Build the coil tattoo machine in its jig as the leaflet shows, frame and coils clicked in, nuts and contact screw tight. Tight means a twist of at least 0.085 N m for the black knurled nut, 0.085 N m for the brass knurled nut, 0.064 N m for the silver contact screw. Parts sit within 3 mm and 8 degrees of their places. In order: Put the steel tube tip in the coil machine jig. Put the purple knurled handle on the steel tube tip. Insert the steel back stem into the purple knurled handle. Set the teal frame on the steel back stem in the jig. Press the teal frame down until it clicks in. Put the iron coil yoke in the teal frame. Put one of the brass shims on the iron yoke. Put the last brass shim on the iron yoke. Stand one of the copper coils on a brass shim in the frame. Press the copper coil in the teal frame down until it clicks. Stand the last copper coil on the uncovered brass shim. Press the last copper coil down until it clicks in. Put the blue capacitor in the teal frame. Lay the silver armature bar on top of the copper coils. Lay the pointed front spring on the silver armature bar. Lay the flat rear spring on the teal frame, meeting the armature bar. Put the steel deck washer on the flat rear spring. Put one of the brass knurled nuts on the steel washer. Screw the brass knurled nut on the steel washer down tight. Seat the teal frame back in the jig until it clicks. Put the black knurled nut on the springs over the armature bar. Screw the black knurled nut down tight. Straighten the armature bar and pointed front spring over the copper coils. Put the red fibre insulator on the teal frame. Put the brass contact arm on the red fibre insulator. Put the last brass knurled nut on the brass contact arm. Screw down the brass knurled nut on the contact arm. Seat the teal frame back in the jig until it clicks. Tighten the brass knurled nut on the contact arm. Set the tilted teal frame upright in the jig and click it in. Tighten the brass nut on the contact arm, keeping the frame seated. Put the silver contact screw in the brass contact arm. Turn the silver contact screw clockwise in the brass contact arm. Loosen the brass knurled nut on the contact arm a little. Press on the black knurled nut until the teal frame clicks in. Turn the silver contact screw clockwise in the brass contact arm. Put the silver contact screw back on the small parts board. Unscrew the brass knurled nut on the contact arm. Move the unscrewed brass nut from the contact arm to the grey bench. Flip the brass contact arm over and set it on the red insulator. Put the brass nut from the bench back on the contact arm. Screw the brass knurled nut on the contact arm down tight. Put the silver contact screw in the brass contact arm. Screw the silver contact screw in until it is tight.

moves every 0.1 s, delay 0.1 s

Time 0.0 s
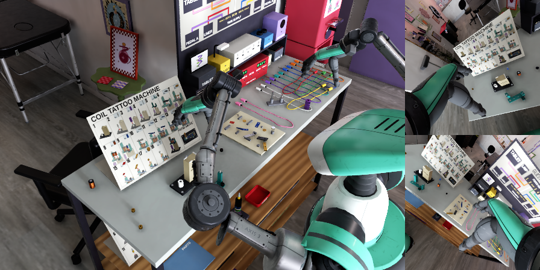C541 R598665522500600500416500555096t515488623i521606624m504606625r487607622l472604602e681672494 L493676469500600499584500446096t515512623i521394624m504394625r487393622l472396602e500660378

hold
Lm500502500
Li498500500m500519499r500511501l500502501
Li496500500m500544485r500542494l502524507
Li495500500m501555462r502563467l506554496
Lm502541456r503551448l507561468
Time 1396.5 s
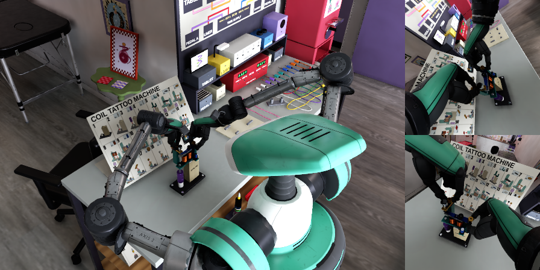C541 R491722498470590468423497564003t515535624i516560625m506545563r490543556l478542551e601643496 L473712487501600504461504408000t519464623i516443625m506455563r490457556l478458551e440681384

Lt504460477i509538476
L502499499t501478491i504521491
Lt499500500i500501500
Lt500501500i500499500
Lt501501500i500499500
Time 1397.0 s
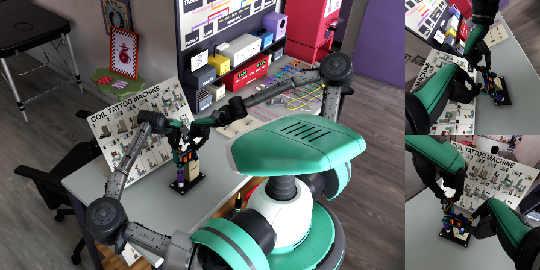C541 R491722498470590468423497564003t515535624i516560625m506545563r490543556l478542551e601643496 L473712487501600504461504408001t519465624i516442625m506455563r490457556l478458551e440681384

Lt501501499i500499499
Lt501502499i500498499
Lt498506500i499495500m500500502r500501502l501502502
Lt497505501i499494501m500501507r500502506l501503503
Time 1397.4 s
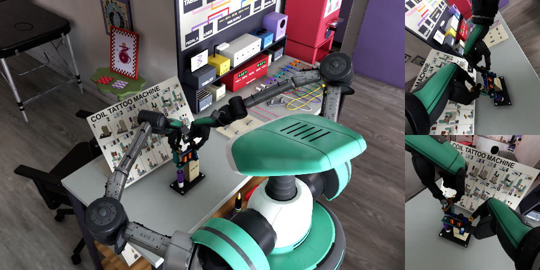C541 R491722498470590468423497564003t515535624i516560625m506545563r490543556l478542551e601643496 L474712487502600504461504408006t520468623i516439624m506455563r490457556l478458551e440681384

Lt497503501i500497501m500500505r500500505l500502505
Lt497500500m500500503r500501503
Lm500500502r500500502l501500503
Rt503518493 Lt499500500m500500502r500500502l501500502
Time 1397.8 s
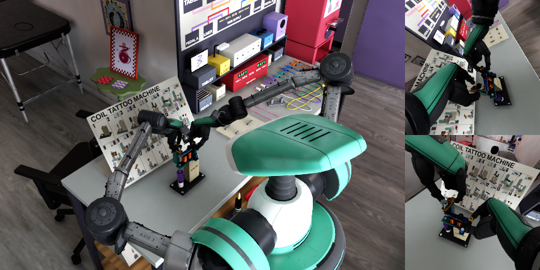C541 R491722498470590468423497564003t515535624i516560625m506545563r490543556l478542551e601643496 L474712487502600503461504408012t516472624i515434626m506456568r490459562l478461556e440681384

Lm500500502r500500502
Lm500500502r500500502l500500502
L500499500500501500500m500500502
L500499500500502500500m500500502r500500502
L501500500500503500500m500500502r500501501
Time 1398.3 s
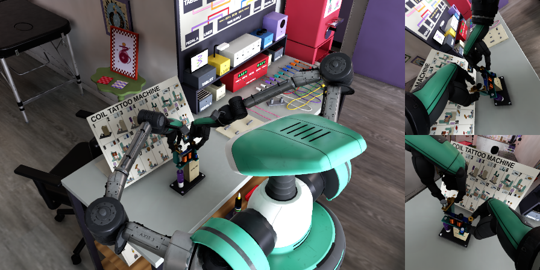C541 R491722498470590468423497564003t515535624i516560625m506545563r490543556l478542551e601643496 L473712487502600503461504408011t515472624i516435626m507456572r490459565l479461559e440681384

L501500499500503500500m500500502r500501501
L500500499500502500500
L500499499500502500500
L500499500500502500500
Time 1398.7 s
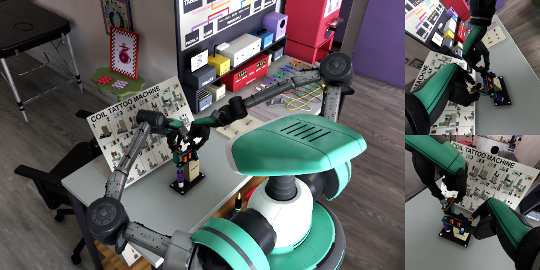C541 R491722498470590468423497564003t515535624i516560625m506545563r490543556l478542551e601643496 L474712487502600503457504410011t515472624i516435626m507456574r490460566l479461559e441682385

L500499500500503500500
L500500499500503500500
L501500499500503500500
L500499499500502500500
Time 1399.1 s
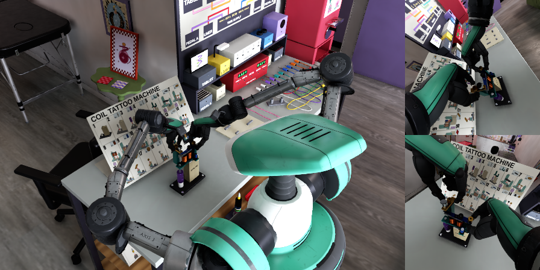C541 R491722498470590468423497564003t515535624i516560625m506545563r490543556l478542551e601643496 L474712487502600503454504411011t515472624i516435626m507456574r490460566l479461559e441682385

L500499500500502500500
L500499500500502500500
L501500500500503500500
L500500499500503500500
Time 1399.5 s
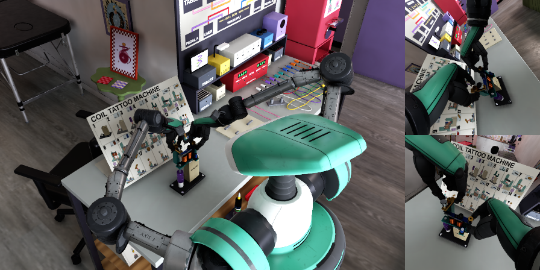C541 R491722498470590468423497564003t515535624i516560625m506545563r490543556l478542551e601643496 L474712487502600503451504413011t515472624i516435626m507456574r490460566l479461559e441683386

L500500499500503500500
L500499499500502500500
L501499500500502500500
L501499500500503500500
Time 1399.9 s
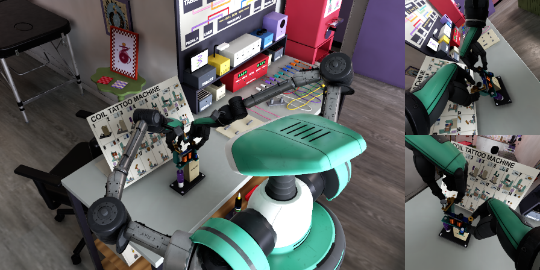C541 R491722498470590468423497564003t515535624i516560625m506545563r490543556l478542551e601643496 L473712487502600503448504415011t515472624i516435626m507456574r490460566l479461559e441683386

L501500500500503500500
L500500499500503500500e500498500
L500500499500502500500
L500499499500502500500
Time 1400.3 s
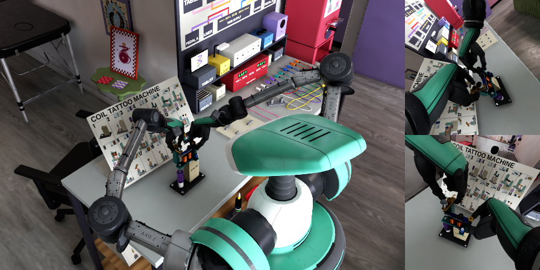C541 R491722498470590468423497564003t515535624i516560625m506545563r490543556l478542551e601643496 L473712487503600503445504417011t515472624i516435626m507456574r490460566l479461559e441683387

L501499500500502500500
L500499500500503500500
L500499500500503500500
L500499499500503500500
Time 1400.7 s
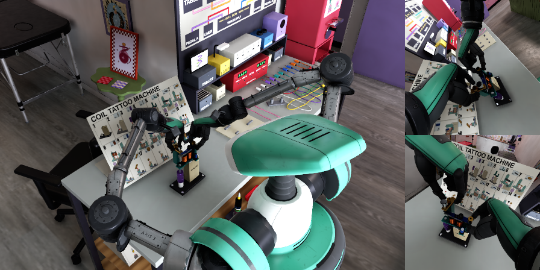C541 R491722498470590468423497564003t515535624i516560625m506545563r490543556l478542551e601643496 L473712487503600503442504419011t515472624i516435626m507456574r490460566l479461559e442683388

L501500499
L500500499500502500500
L500500500500503500500
L500499500500503500500
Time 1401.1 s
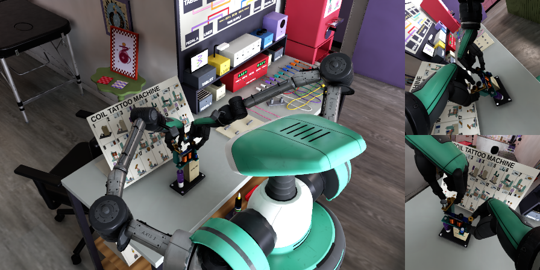C541 R491722498470590468423497564003t515535624i516560625m506545563r490543556l478542551e601643496 L473712487503600503439504421011t515472624i516435626m507456574r490460566l479461559e442684388

L501499500500502500500
L501499499500502500500
L501500499500503500500
L500500499500503500500
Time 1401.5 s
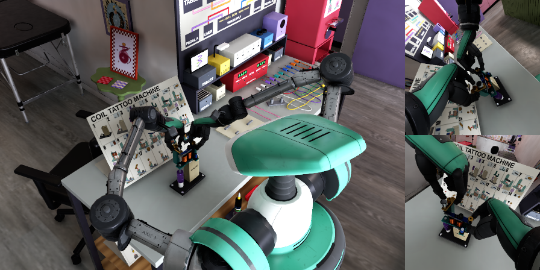C541 R491722498470590468423497564003t515535624i516560625m506545563r490543556l478542551e601643496 L473712487503600502436504423011t515472624i516435626m507456574r490460566l479461559e442684389

L500499499500503500500
L500499500
L500499500500502500500
L500500500500503500500
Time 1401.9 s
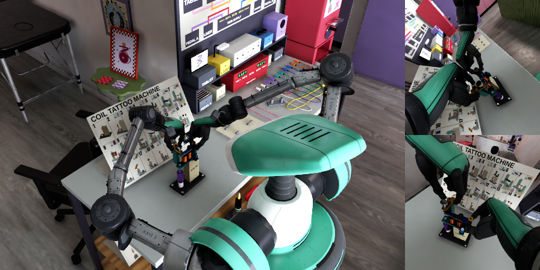C541 R491722498470590468423497564003t515535624i516560625m506545563r490543556l478542551e601643496 L473712487503600502434504425011t515472624i516435626m507456574r490460566l479461559e443684390

hold
L501500499500502500500
L500499499500503500500
L500499499500503500500
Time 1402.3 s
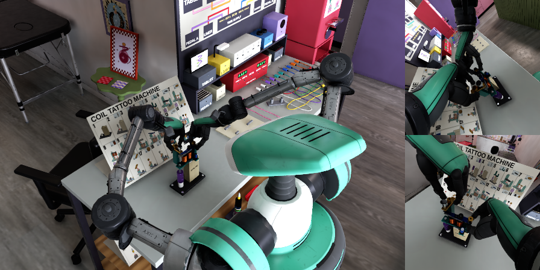C541 R491722498470590468423497564003t515535624i516560625m506545563r490543556l478542551e601643496 L473712487503600502431504428011t515472624i516435626m507456574r490460566l479461559e443685390

L500499500500502500500
L501500500500502500500
L501500499500503500500
L501500499500503500500
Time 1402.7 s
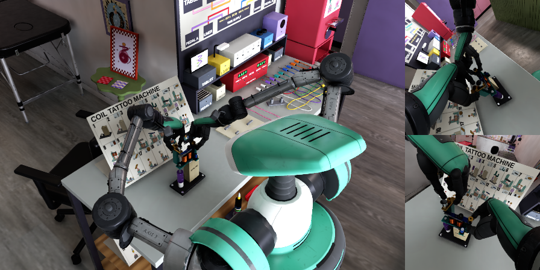C541 R491722498470590468423497564003t515535624i516560625m506545563r490543556l478542551e601643496 L473712487504600502429504430011t515472624i516435626m507456574r490460566l479461559e443685391

L500499499500503500500
L500499500500502500500
L500499500500502500500
L501500500500503500500
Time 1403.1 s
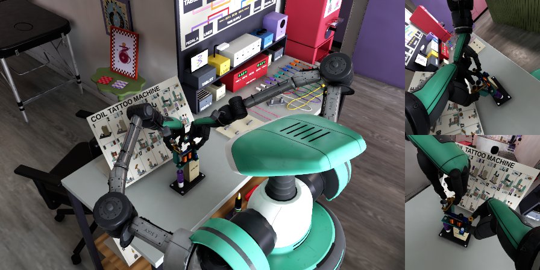C541 R491722498470590468423497564003t515535624i516560625m506545563r490543556l478542551e601643496 L473712487504600502426504433011t515472624i516435626m507456574r490460566l479461559e444685392

hold
L500499499500502500500
L500499499500503500500
hold
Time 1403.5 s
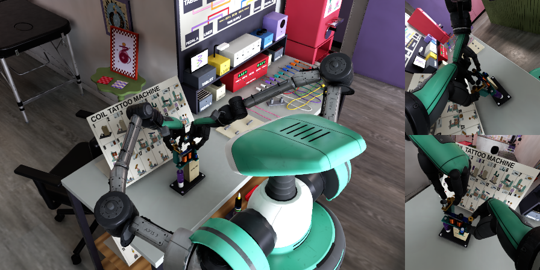C541 R491722498470590468423497564003t515535624i516560625m506545563r490543556l478542551e601643496 L473712487504600502423504436011t515472624i516435626m507456574r490460566l479461559e444685393

L501500500500502500500
L500499499500503500500
L500499499500503500500
L500500500500503500500
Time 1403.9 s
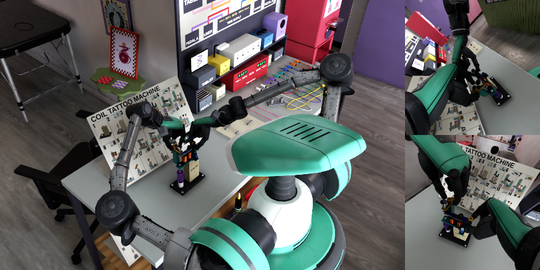C541 R491722498470590468423497564003t515535624i516560625m506545563r490543556l478542551e601643496 L473712487504600501421504438011t515472624i516435626m507456574r490460566l479461559e445686394

hold
Rt501517494 L500500499500502500500
L500499499500503500500
hold
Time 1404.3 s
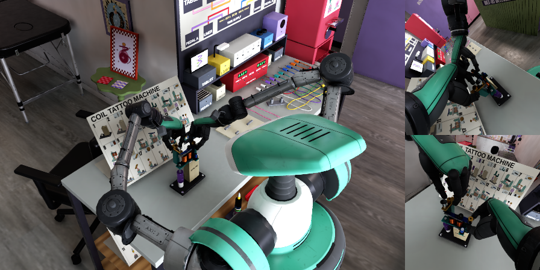C541 R491722498470590468423497564003t515535624i516560625m506545563r490543556l478542551e601643496 L473712487504600501419504441011t515472624i516435626m507456574r490460566l479461559e445686394

L501499500500502500500
L501499500500502500500
L501499499500502500500
hold
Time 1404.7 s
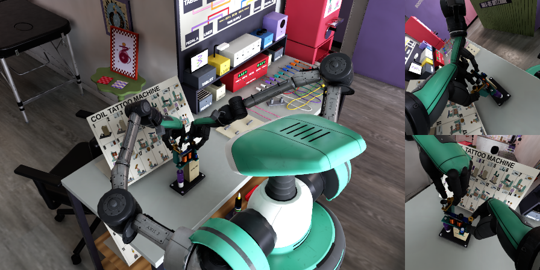C541 R491722498470590468423497564003t515535624i516560625m506545563r490543556l478542551e601643496 L473712487504600501418504444011t515472624i516435626m507456574r490460566l479461559e446686395

L500500499500501500500
hold
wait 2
Lt500496500i500505500
L501499500
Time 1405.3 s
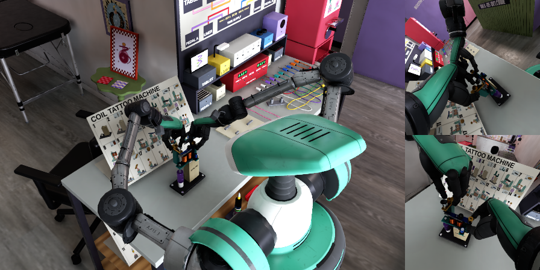C541 R491722498470590468423497564003t515535624i516560625m506545563r490543556l478542551e601643496 L473712487504600501417504445011t515472624i516435626m507456574r490460566l479461559e446686396

Lt500496500i500506500
Lt500496500i501506500
Li501506500
Lt500501500i500502499
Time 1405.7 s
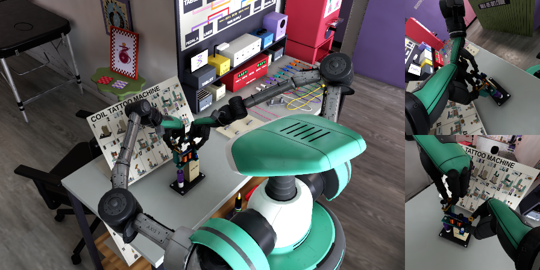C541 R491722498470590468423497564003t515535624i516560625m506545563r490543556l478542551e601643496 L474712487504600501417504445004t515467624i516440626m507456574r490460566l479461559e446686396

Lt500496499i500506498r500500499
Lt500492497i501510496m500500497r500500497l501499498
hold
Lt501492498i502510497m500500497r500500497l501500497
Lm500500497r500500497l500500498
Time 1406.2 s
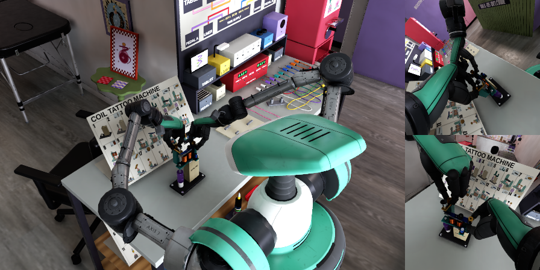C541 R491722498470590468423497564003t515535624i516560625m506545563r490543556l478542551e601643496 L474712487504600501417504445002t515466624i516442626m507456571r490460563l479460557e446686396

Lm500500497l500500498
Lm500500497r500500497l500500498
hold
Lm500500497r500499497l500499498
hold
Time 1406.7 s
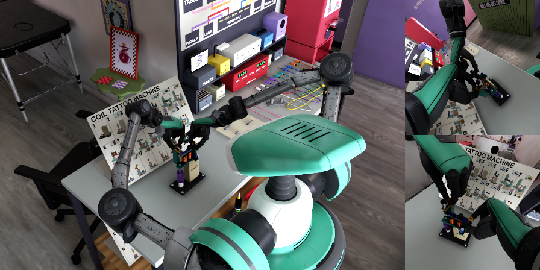C541 R491722498470590468423497564003t515535624i516560625m506545563r490543556l478542551e601643496 L474712487504600501417504445002t515466624i516442626m507456567r490460559l479460554e446686396

Lm500500497r500499498l500499498
Lt502488496i502514495m500499498r500499499
Lt503475490i504527488m500499500
Lt505462480i508539476r499499500
Lt506459477i509541473m500500499r499499499l500499500
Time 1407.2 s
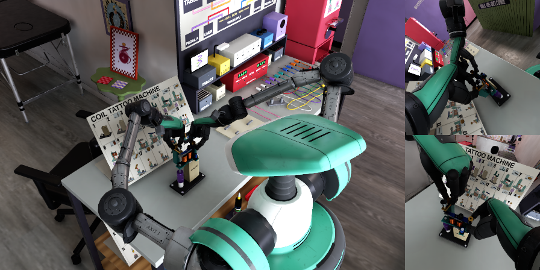C541 R491722498470590468423497564003t515535624i516560625m506545563r490543556l478542551e601643496 L474712487504600501417504445001t515465624i517443626m507455565r490458557l478459552e446686396

Lt506459476i508541472l500499499
Lr500499499
Lt506460477
hold
hold
L500500500
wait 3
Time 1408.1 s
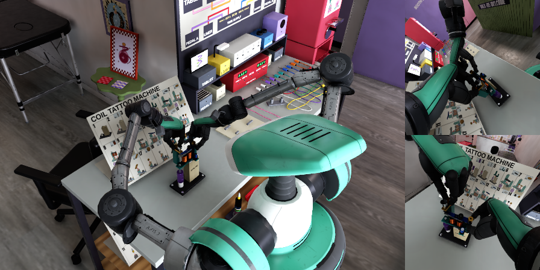C541 R491722498470590468423497564003t515535624i516560625m506545563r490543556l478542551e601643496 L474712486505600501417504445000t516464624i516443625m507455563r490457556l478458551e446686395

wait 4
Lt504470486i506531483
Lt501491497i501510497
L500500500t500501500i500499500
Lt500501500i500499500
Lt500501500i500499500
Lt500501499i500499499
Lt500505500i499495499m500500502r500501502l500501501
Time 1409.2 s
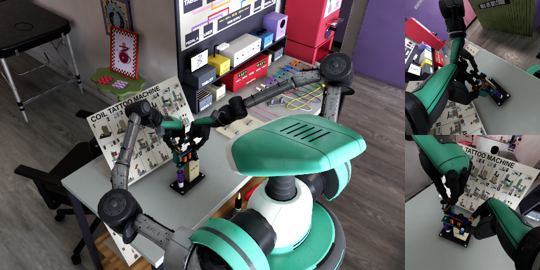C541 R491722498470590468423497564003t515535624i516560625m506545563r490543556l478542551e601643496 L474712487504600501417504445004t516467624i516440626m507455563r490457556l478458551e446686396

Lt500506500i499494499l501502503
Lt500504501m500501507r500502506l501502506
Li500499500m500501504r500501504l500500504
Lt500499500l500500503
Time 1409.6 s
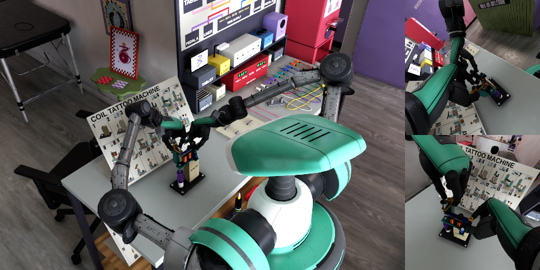C541 R491722498470590468423497564003t515535624i516560625m506545563r490543556l478542551e601643496 L474712487504600501417504445012t515472624i515434625m507456568r490459561l479460555e446686396

Lm499500502r500500502l500500502
hold
Lr500500502l500500502
Lm500500502r500500502
Lm500500502r500500502l501500501
L500499500m500500502
L500498501m500500502l501501501
Lm500500502
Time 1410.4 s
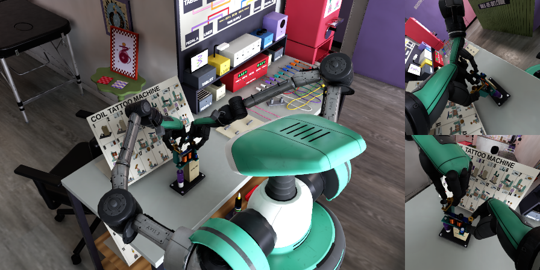C541 R491722498470590468423497564003t515535624i516560625m506545563r490543556l478542551e601643496 L474712487504600501417504445010t516471624i516435625m506457572r490459565l479460559e446686396

L500499500
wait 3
Lt499498500i499502500
L500499499t500497500i500503500
Li500504500
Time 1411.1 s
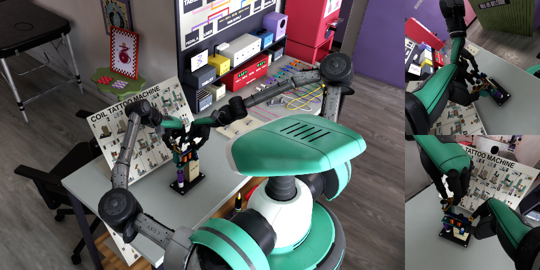C541 R491722498470590468423497564003t515535624i516560625m506545563r490543556l478542551e601643496 L473712487504600501417504445009t515470624i515436625m506457574r490459566l479461560e446686396

Rt503518494 Lt500497500i501504500
Li500504500
Lt499497500i500504500
Li500499500
Lt500501500i500501499
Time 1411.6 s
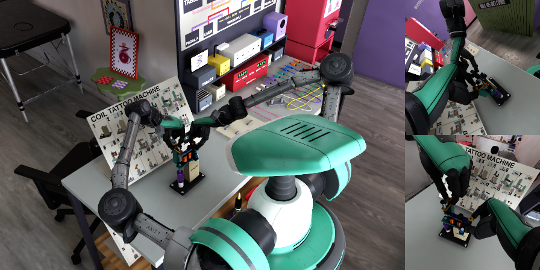C541 R491722498470590468423497564003t515535624i516560625m506545563r490543556l478542551e601643496 L473712487504600501417504445003t515467624i516440626m506457574r490459566l479461560e446686396

Lt501496499i501506498m500500499r500500499l500500499
Lt501493498i501510497m500500497r500500497l500500497
Li501509498l501500497
Lm500500497r500500497
Lm500500497r500500497l501499497
Lm500500497
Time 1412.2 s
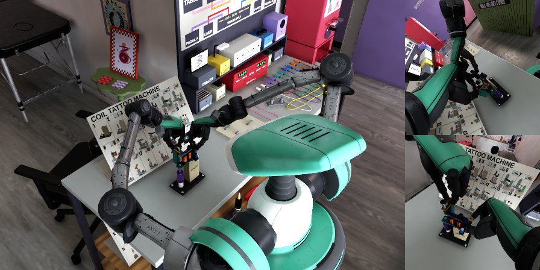C541 R491722498470590468423497564003t516535624i516560625m506545563r490543556l478542551e601643496 L473712487504600501417504445002t515466624i516441625m506457571r490460563l479461557e446686396

Lm500500497r500500497l500500498
Lm500500497r500499497l500500498
hold
Lm500500497r500499498l500499498
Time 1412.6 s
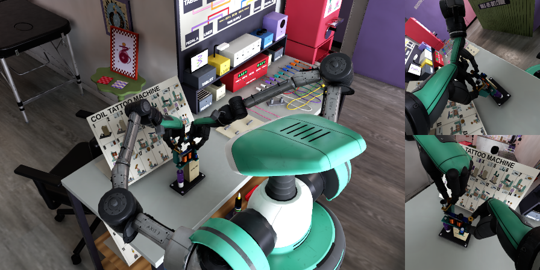C541 R491722498470590468423497564003t516535624i516560625m506545563r490543556l478542551e601643496 L473712487504600501417504445002t515466624i516441625m506456567r490459559l479460554e446686396

hold
Lm500500497r499499498
Lt501483494i503518493m500499499r499499500l500499500
Lt503470486i506530484
Lt505463481i508536478r500499500l500499500
Li508536478m500500499
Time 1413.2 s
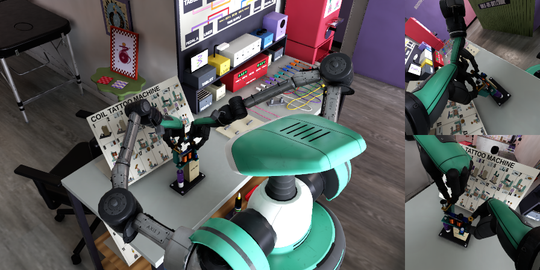C541 R491722498470590468423497564003t516534624i516560625m506545563r490543556l478542551e601643496 L473712487504600501417504444000t514464623i516442625m507455564r490458557l478459552e446686396

Lt507464481i508537478r500499499l500500499
Ll500500499
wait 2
Lt505474488i506528486
Lt501492497i501509497
Lt500501500i500499500
Lt500501500i500499500
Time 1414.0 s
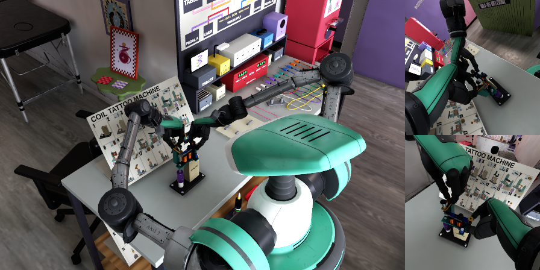C541 R491722498470590468423497564003t516534624i516560625m506545563r490543556l478542551e601643496 L473712487504600501417504444000t514464623i516442625m507455563r490457556l478458551e446686396

Lt500501500i500499500
Lt500502500i500499500
Rt501518494 Lt501505500i500496499m500500502r500501502l500500501
Li499495499m500500504r500502503l501502503
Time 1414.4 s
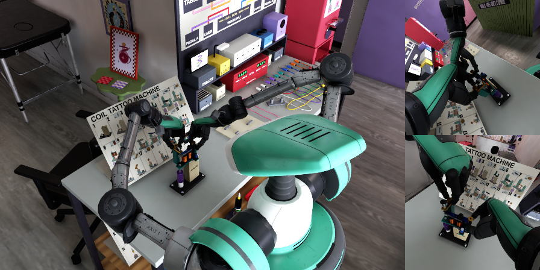C541 R491722498470590468423497564003t515535624i516560625m506545563r490543556l478542551e601643496 L473712487504600501417504445006t513468623i516438625m507455563r490457557l478458551e446686396

Lt501503501i499496500m500501504r500503504l501502505
Lt501501501i500499501m500501507r500501505l501501503
Ll500500502
Li500501500m500499504r500500504l500500502
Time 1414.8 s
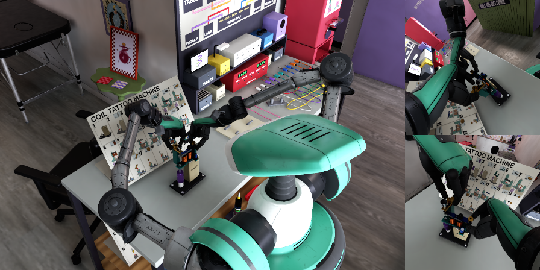C541 R491722498470590468423497564003t515535624i516560625m506545563r490543556l478542551e601643496 L473712487504600501417504445011t514471624i515434626m507457570r490459562l478460556e446686396

Lm500500502r500500502
Lm500500502r500500502
Lr500500502l501500502
Lm499500502
L500500499501499500500
L500500499501497500500
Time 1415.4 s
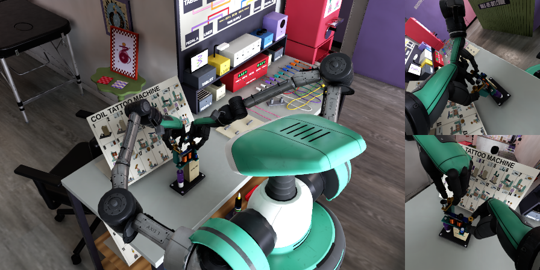C541 R491722498470590468423497564003t515535624i516560625m506545563r490543556l478542551e601643496 L473712487504600501417504445010t515471624i515435625m507457574r490459566l479461559e446686396

L500500499500495500500
L501499500500495500500
L501499500500495500500
L501499500500495501500
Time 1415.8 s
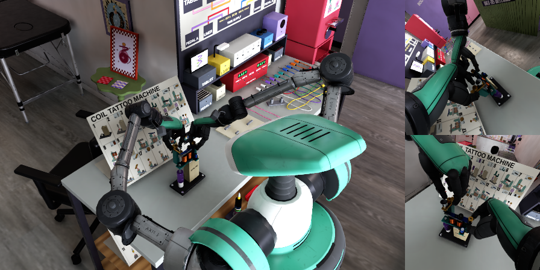C541 R491722498470590468423497564003t515535624i516560625m506545563r490543556l478542551e601643496 L473712487504600502420505440010t515471624i515435625m506457574r490459566l479461559e445686394

L500500499500495501500
L500500499500495500500
L501500499500495500500
L501499500500495500500
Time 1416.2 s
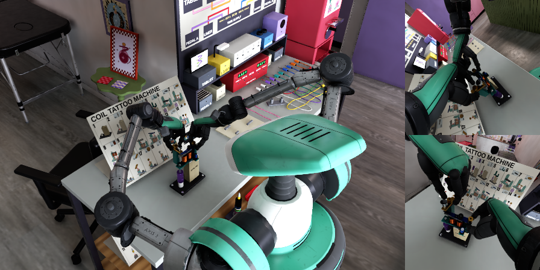C541 R491722498470590468423497564003t515535624i516560625m506545563r490543556l478542551e601643496 L473712487503600502424504435010t515471624i515435625m506457574r490459566l479461559e444686393

L501499500500495500500
L500500499501495500500
L500500499501495500500
L500500499500495500500
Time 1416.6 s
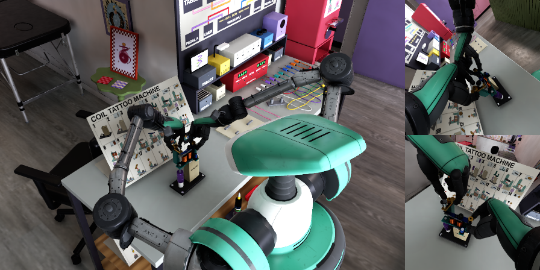C541 R491722498470590468423497564003t515535624i516560625m506545563r490543556l478542551e601643496 L473712487503600503429504430010t515471624i515435625m506457574r490459566l479461559e443686391

L500499500500496500500
L501499500
hold
hold
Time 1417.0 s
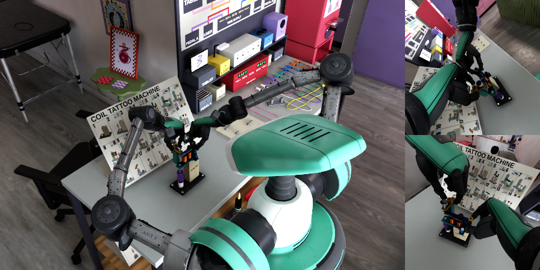C541 R491722498470590468423497564003t515535624i516560625m506545563r490543556l478542551e601643496 L473712487503600503433504426010t515471624i515435625m506457574r490459566l479461559e443686390

Lt500499500
Lt500495500i500505500
Lt500495500
Lt500495500i500505500
Lt500495500i501505500
